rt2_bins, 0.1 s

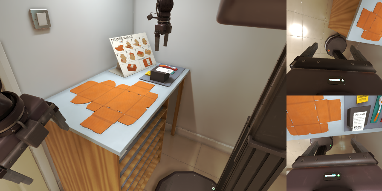R 427 -309 290, 0 -2 -100, -2 -100 2, 110. L 371 452 228, 8 -33 -94, 15 -93 34, 110. Base. Camera 85 568 513, 39 -77 -51, -88 -47 4

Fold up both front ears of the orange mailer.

0 128 128 128 128 128 128 0 138 99 134 120 128 127 0 128 128 128
